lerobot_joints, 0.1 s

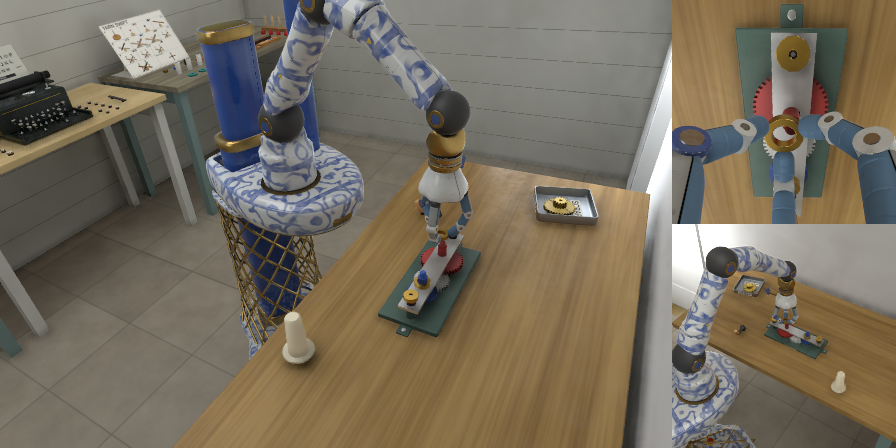R joints -11 27 -2 100 2 53 15, 517 72 940, -1 0 -100, 99 -14 -1, 27, tips 0 -22 146, 19 11 146, -18 10 146. Torso joints 516. Base. Camera 1027 -524 1504, -68 46 -57, 60 79 -8
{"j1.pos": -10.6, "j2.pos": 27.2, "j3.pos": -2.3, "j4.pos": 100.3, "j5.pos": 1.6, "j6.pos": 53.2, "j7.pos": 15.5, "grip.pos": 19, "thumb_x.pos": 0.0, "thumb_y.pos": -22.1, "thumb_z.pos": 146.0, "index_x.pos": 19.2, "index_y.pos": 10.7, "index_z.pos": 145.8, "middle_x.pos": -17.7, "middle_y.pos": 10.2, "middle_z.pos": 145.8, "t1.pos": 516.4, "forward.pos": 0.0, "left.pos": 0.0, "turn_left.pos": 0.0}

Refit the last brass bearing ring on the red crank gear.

{"j1.pos": -10.5, "j2.pos": 28.9, "j3.pos": -2.2, "j4.pos": 99.6, "j5.pos": 1.7, "j6.pos": 51.8, "j7.pos": 15.4, "grip.pos": 9, "thumb_x.pos": 0.0, "thumb_y.pos": -20.3, "thumb_z.pos": 145.2, "index_x.pos": 14.5, "index_y.pos": 8.6, "index_z.pos": 144.0, "middle_x.pos": -13.6, "middle_y.pos": 8.6, "middle_z.pos": 144.9, "t1.pos": 516.4, "forward.pos": -0.1, "left.pos": 0.1, "turn_left.pos": 0.0}
